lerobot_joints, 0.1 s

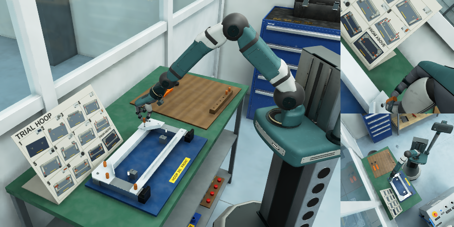R joints 34 38 104 2 0, 566 -320 915, -1 0 -100, 83 -55 -1, 2, tips 15 33 124, 16 56 125, 7 45 63. Torso joints 647. Base. Camera 817 875 1746, -25 -80 -55, -95 30 1
{"j1.pos": 33.8, "j2.pos": 37.5, "j3.pos": 103.8, "j4.pos": 2.2, "j5.pos": -0.2, "grip.pos": 2, "thumb_x.pos": 14.9, "thumb_y.pos": 33.5, "thumb_z.pos": 124.2, "index_x.pos": 16.1, "index_y.pos": 55.9, "index_z.pos": 125.1, "middle_x.pos": 6.8, "middle_y.pos": 44.6, "middle_z.pos": 63.3, "t1.pos": 647.3, "forward.pos": 0.0, "left.pos": 0.0, "turn_left.pos": 0.0}

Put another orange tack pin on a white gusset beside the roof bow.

{"j1.pos": 33.8, "j2.pos": 38.3, "j3.pos": 103.6, "j4.pos": 1.5, "j5.pos": -0.2, "grip.pos": 0, "thumb_x.pos": 16.2, "thumb_y.pos": 46.2, "thumb_z.pos": 120.2, "index_x.pos": 18.1, "index_y.pos": 43.1, "index_z.pos": 120.2, "middle_x.pos": 6.8, "middle_y.pos": 45.6, "middle_z.pos": 62.3, "t1.pos": 647.3, "forward.pos": 0.0, "left.pos": 0.0, "turn_left.pos": 0.0}
